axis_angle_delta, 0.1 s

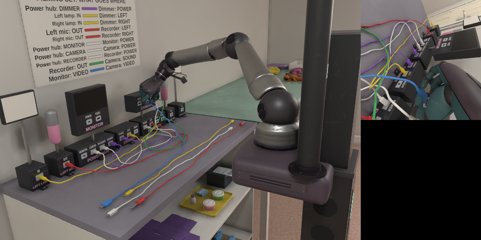R 710 -177 165, 50 -4 -87, 0 100 -5, 8, tips 18 31 107, 18 62 108, 7 45 62, -10 43 56, -22 42 51. Base. Camera -188 905 519, 53 -80 -30, -84 -54 -5

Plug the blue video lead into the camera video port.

position: 0.6 0.0 -0.2; rotation: -0.32 0.75 0.58 2.6; gripper: 0.0; thumb: 0.0 0.5 -0.3; index: 0.1 -0.8 -0.4; middle: 0.0 0.0 0.0; ring: 0.0 0.0 0.0; little: 0.0 0.0 0.0
base: 0.0 0.0 0.0
